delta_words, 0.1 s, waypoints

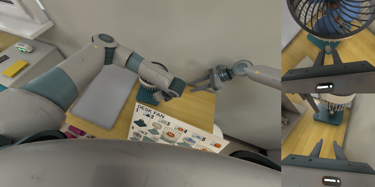R 335 604 390, -58 80 12, 20 0 98, 46. L 106 640 335, -17 93 31, 88 0 48, 27. Base. Head 6 60. Camera 1504, 0 87 49, 100 0 0

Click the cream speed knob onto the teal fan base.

R right 0 tipaway 0 L left 1 down 1 tipaway 0 close 26 B500500500 E498498
